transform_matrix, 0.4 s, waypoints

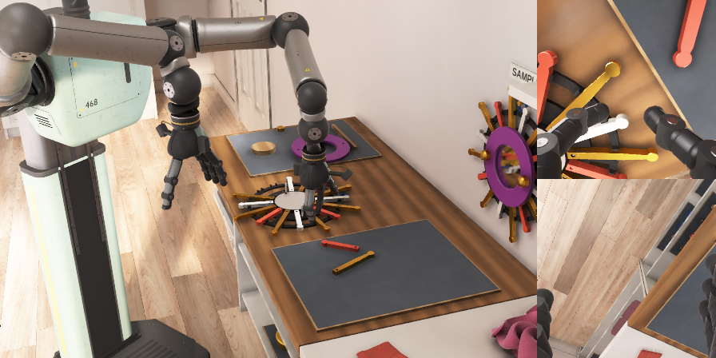R 480 -74 268, 0 0 -100, 0 100 0, 126, tips 0 -75 145, 23 74 147, 0 74 147, -23 74 147. L 540 289 69, -1 2 -100, 29 -96 -2, 30, tips 0 25 145, 23 -103 129, 0 -23 147, -23 -102 129. Base. Camera 1490 -1001 939, -59 68 -43, 77 63 -4
right matrix: -1.000 0.000 -0.002 0.480 0.000 1.000 -0.003 -0.074 0.002 -0.003 -1.000 0.268; gripper: 0.126; thumb: 0.000 -0.075 0.145; index: 0.023 0.074 0.147; middle: 0.000 0.074 0.147; ring: -0.023 0.074 0.147
left matrix: 0.956 0.293 -0.006 0.540 0.294 -0.956 0.015 0.289 -0.002 -0.016 -1.000 0.069; gripper: 0.030; thumb: 0.000 0.025 0.145; index: 0.023 -0.103 0.129; middle: 0.000 -0.023 0.147; ring: -0.023 -0.102 0.129
base: 0.000 0.000 0.000

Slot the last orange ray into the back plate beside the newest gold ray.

right matrix: -1.000 0.000 -0.001 0.480 0.000 1.000 -0.002 -0.075 0.001 -0.002 -1.000 0.269
left matrix: 0.962 0.273 0.000 0.628 0.273 -0.962 0.018 0.266 0.005 -0.017 -1.000 0.054; gripper: 0.029; ring: -0.023 -0.103 0.129
